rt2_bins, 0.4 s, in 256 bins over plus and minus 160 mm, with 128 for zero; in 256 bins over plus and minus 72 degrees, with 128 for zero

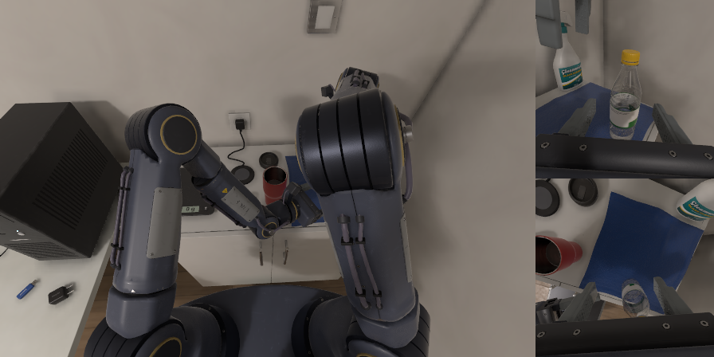R 516 -212 248, 16 0 -99, 42 -91 6, 79. L 411 -194 164, 46 -86 -21, -88 -47 0, 78. Camera 47 -4 745, 60 -3 -80, -5 -100 0

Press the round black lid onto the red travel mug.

0 191 189 105 136 108 154 10 129 189 188 127 128 134 74
